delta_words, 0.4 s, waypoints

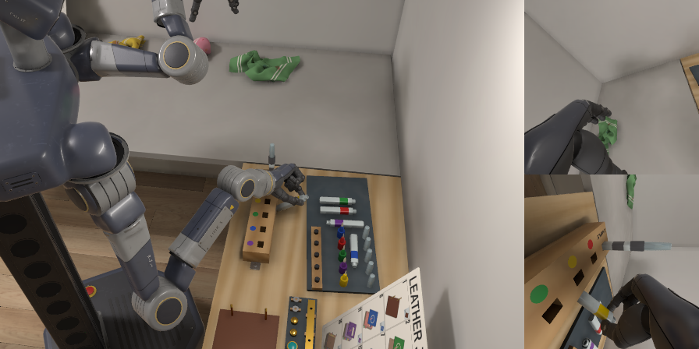R 98 969 856, 72 69 -9, 13 0 99, 5, tips 15 33 124, 15 61 125, 7 45 63, -10 42 56, -22 42 51. L -125 660 1225, 0 100 0, -91 0 -40, 96, tips 15 12 123, 21 -106 124, 4 -106 125, -13 -107 122, -28 -104 102. Base. Camera 1041, 0 72 69, 100 0 0

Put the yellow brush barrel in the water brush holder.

R left 26 up 23 away 4 tipaway 3 tipleft 26 close 5t501509498i502490497m500500500r500500500l500500500 L near 1 B500500500
